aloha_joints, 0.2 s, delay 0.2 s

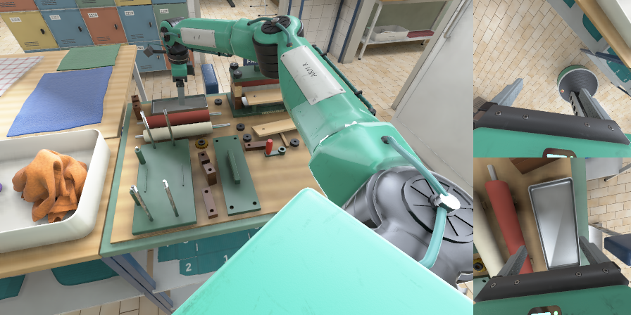R joints 96 35 -112 44 -69 77 -52, 789 -420 76, 6 8 -100, 85 -52 1, 101. L joints -5 115 20 111 118 -94 28, 442 456 300, 0 0 -100, 0 -100 0, 110. Torso joints 631. Base. Head -44 47. Camera 113 -53 536, 49 -47 -73, -69 -72 0
[-0.081, 2.001, 0.348, 1.946, 2.064, -1.634, 0.486, 1.00, 1.682, 0.612, -1.952, 0.775, -1.201, 1.347, -0.914, 0.92, 0.631, 0.000, 0.000, 0.000, -0.761, 0.823]

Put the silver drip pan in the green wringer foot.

[-0.080, 2.000, 0.348, 1.946, 2.063, -1.634, 0.486, 1.00, 1.553, 0.653, -1.818, 0.707, -1.077, 1.201, -1.066, 1.00, 0.631, 0.000, 0.000, 0.000, -0.760, 0.823]
